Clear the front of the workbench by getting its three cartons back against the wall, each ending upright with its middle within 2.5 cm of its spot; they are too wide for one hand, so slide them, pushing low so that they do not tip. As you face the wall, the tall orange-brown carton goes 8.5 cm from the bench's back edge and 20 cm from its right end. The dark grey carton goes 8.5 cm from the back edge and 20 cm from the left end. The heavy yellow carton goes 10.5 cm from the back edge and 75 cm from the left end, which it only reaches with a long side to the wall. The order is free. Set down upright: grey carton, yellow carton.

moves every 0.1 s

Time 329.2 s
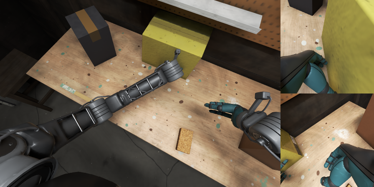C569 R572623285441567544579558519030t515525625i521569626m504569626r488570622e621574178 L545654346565567535575446462096t521511624i524397625m504394625r487393622e455631280 E528569

R510512485497506501500t500472500i500528500m500525500r500528500 L481494491501500502500t500502499i502509502
R514519475495508501500t500466498i500533498m500531500r500528501 L464496490500499502500t496501500i499503501
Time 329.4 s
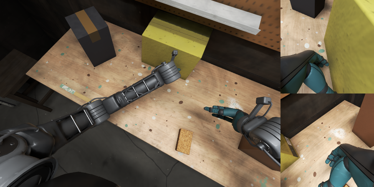C569 R575627281442568546580559513067t515506625i521589626m504587626r487589623e621574175 L539653343564568536576448462096t521512623i525403627m504394625r487393622e451633279 E528569

R516524468494510502500m500525500r500521499 L451496494501498502500t494501500i497494499e461511497
R518524467494511502500r500513499 L446496499501498502500t495501500i496491498e457509498
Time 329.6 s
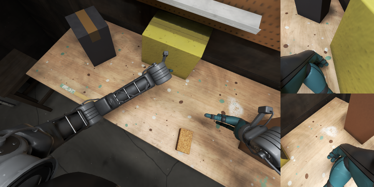C569 R579632274445569547580560504096t515490623i521604624m504604626r487602622e620574169 L528652342563568537578449463096t517512623i523399626m504394625r487393622e443636278 E528569

R520522468495512501500m500505499 L447496503501497502500e458507495
R522521467495512500500 L447498503502496501500e458505492
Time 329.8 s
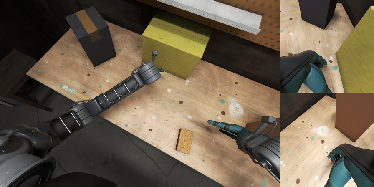C569 R583637267449571549579561495096t515487623i521605624m504606626r487606622e619573162 L516651343561569539579450465096t516513623i521395624m504394625r487393622e434638277 E528569

R523521466495512500500 L447500502502495501500e457503490
R523518467496513500500 L446501502502495501500e457502489
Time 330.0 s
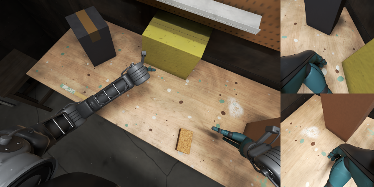C569 R589641259454572551578561485096t515487623i521606624m504606625r487607622e617571156 L504652344559568543580451467096t516513623i521395624m504394625r487393622e424638275 E528569

R524516468497513500500 L447501502503495500500e457500486
R526515467497513499500 L447501500503494500500e457498484
